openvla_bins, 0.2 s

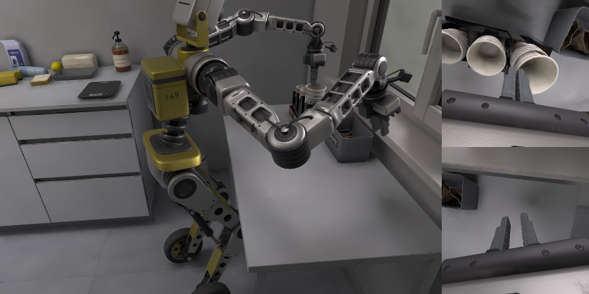R 445 -51 905, 42 68 60, 40 46 -80, 20. L 387 -269 1354, 4 93 38, 6 37 -93, 3. Base. Camera 1431, -4 -86 -51

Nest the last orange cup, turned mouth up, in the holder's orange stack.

128 128 128 128 128 128 46 129 137 133 128 128 128 0 128 128 128
